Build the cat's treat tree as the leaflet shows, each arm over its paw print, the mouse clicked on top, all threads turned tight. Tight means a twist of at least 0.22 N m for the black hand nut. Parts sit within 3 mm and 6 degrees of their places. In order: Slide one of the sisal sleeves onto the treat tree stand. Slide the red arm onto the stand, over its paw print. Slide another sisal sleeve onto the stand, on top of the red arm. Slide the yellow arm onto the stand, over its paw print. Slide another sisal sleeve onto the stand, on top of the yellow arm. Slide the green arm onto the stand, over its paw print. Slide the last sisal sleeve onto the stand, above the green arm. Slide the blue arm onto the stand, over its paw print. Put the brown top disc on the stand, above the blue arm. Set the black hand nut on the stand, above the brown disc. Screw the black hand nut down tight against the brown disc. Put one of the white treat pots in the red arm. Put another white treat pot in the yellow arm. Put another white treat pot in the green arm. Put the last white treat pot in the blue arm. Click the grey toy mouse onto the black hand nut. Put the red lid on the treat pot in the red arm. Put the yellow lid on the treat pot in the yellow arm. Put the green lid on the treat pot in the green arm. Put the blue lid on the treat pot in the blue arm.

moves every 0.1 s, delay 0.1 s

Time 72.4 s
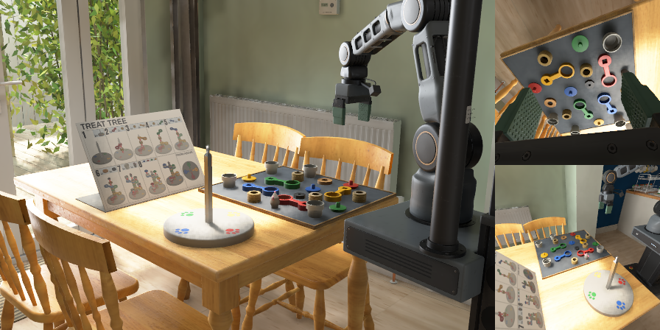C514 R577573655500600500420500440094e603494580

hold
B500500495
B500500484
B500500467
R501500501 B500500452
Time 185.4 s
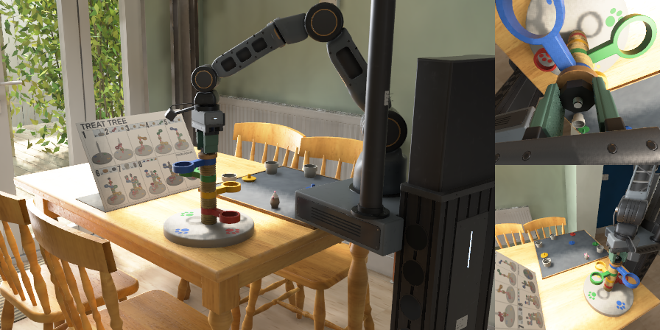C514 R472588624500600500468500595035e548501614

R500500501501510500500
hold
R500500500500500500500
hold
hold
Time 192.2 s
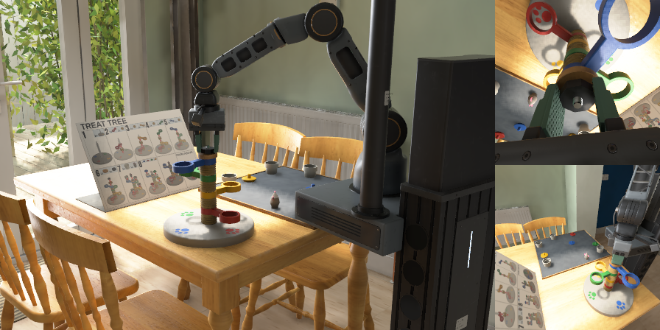C514 R473588624501600500402501520036e548501614

R499500501500551501500
R500500501500551501500
R500500501500551501500
R500500501500547500514
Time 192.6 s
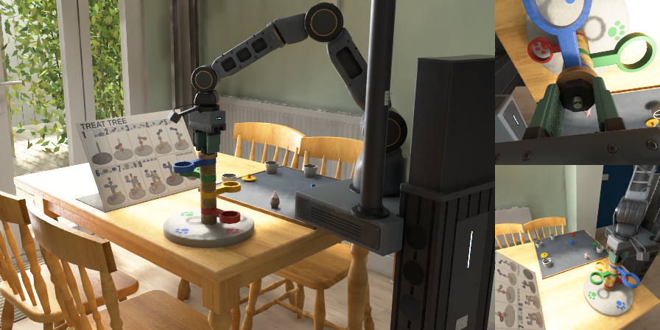C514 R473588624500600500445500583036e548501614

R500500501500529500500
R500500501501510500500
hold
hold
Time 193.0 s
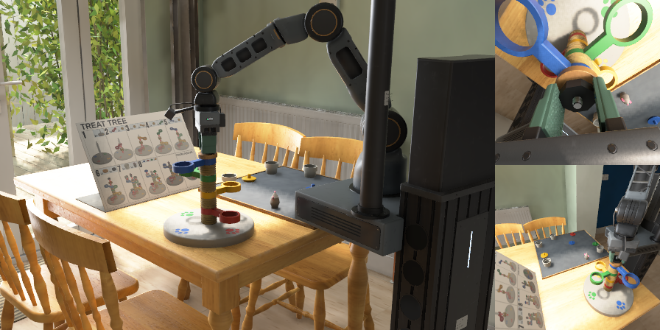C514 R473588624501600501478499597045e548501614

hold
hold
hold
R500500500500478500500
R500500500500456500500
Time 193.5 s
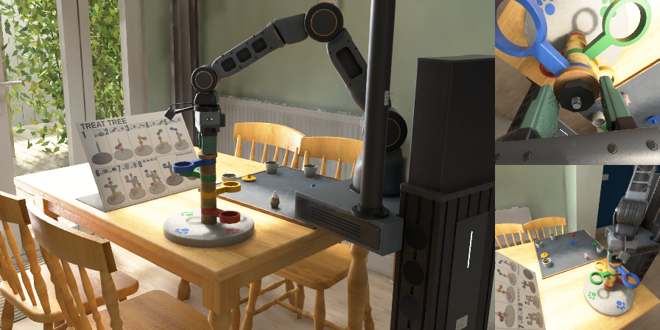C514 R473588624501600501464499593050e548501614

R500500499500450500500
R500500499500449500500
R501500500500449500500
R501500501500449499500
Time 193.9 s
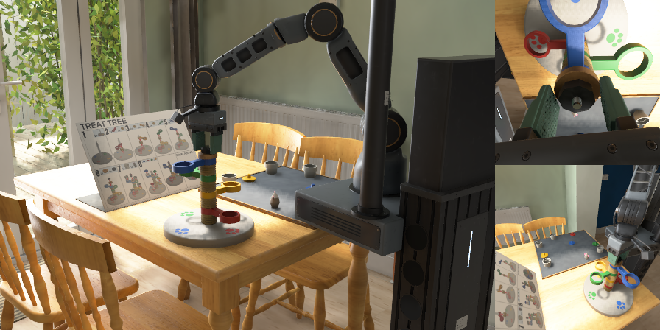C514 R473588624500600501409500541050e548501614

R500500500500450499500
R500500500500450500500
R500500500500449500500
R501500500500449500500
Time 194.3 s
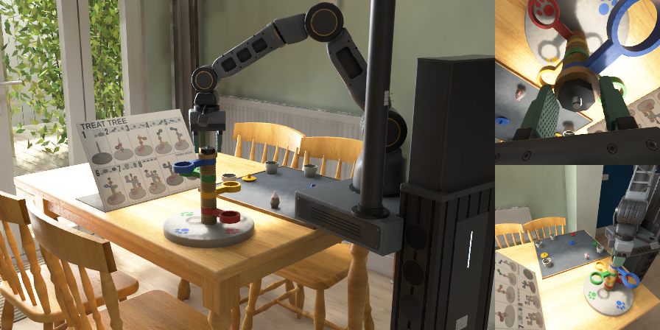C514 R473588624500600501407500464050e548501614

R500500500500450500500
R500500500500450500500
R501500501500449499500
R501500501500449499500
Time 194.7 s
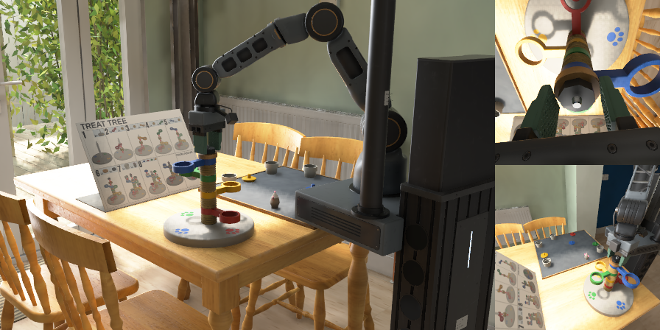C514 R473588624501600500459500409050e548501614

R500500500500449500500
R500500500500450500500
R500500500500449500500
R500500500500449500500
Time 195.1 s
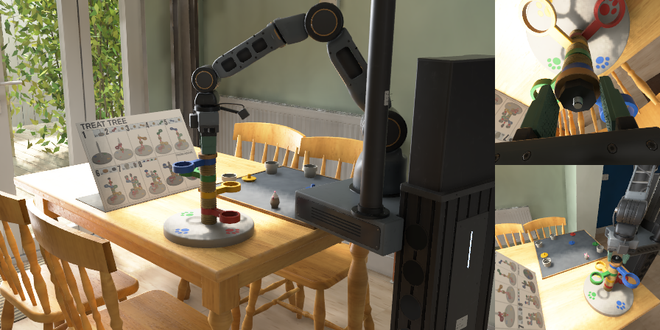C514 R473588624501600500536500407050e548501614

R500500500500450500500
R500500500500449500500
R499499501500449500500
R499499501501449500500
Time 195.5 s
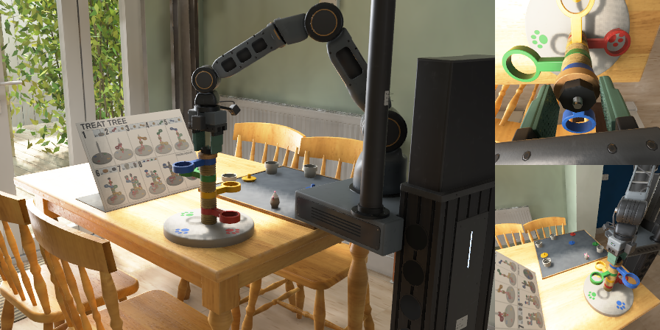C514 R473588624501600500587499450050e548501614

R500500500500449500500
R500500499500449500500
R500500500500449500500
R500500500500449500500
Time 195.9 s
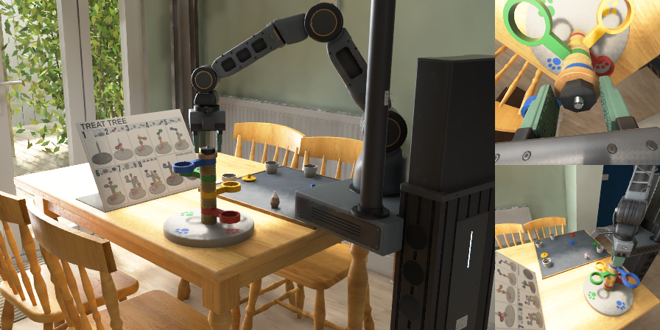C514 R473588624501600500594499535050e548501614

R500500500500449500500
R500500500500453500500
R500500500500471500500
hold
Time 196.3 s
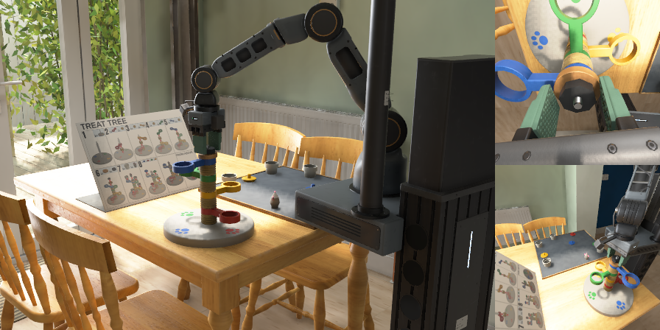C514 R473588624501600500554499584050e548501614

hold
R500500500500500500476
hold
hold
hold
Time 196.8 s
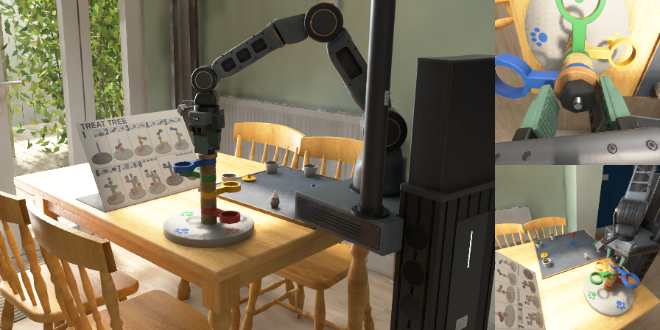C514 R473588624501600501553499585048e548501614

hold
hold
hold
hold
R500499500500522501500
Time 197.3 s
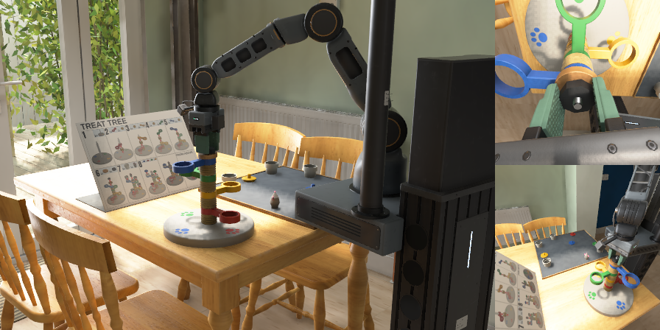C514 R473588624501600501553499585035e548501614

R500499500500544501500
R500499500500550501500
R500499500500551501500
R500499500500550501500
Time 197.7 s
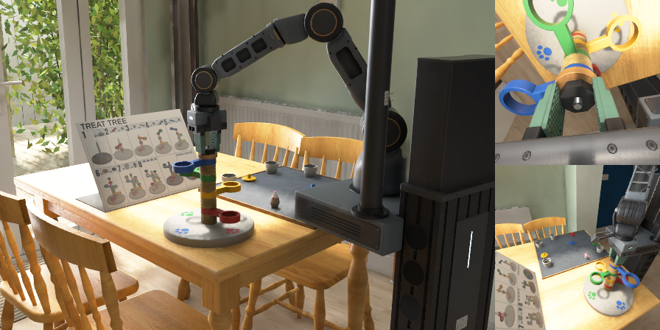C514 R473588624501600500593499538035e548501614

R500499500500550501500
R500499500500551501500
R500499500500552501500
R500499500500551501500
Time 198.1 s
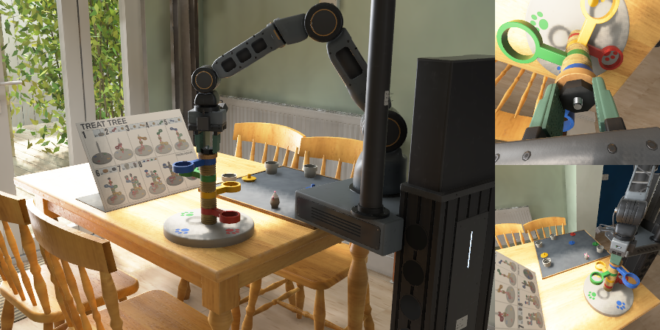C514 R473589624501600500592499461035e548501614

R499500500500550501500
R499500500500550501500
R499500500501550501500
R499500500501551501500
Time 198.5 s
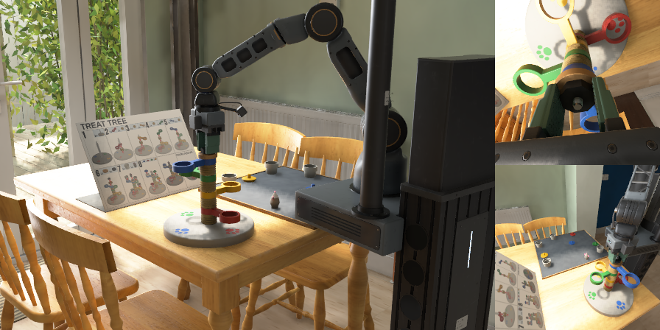C514 R473589624501600500539500408035e548501614

R499500500501551501500
R499499500501551500500
R499499500501550500500
R499499500501551500500
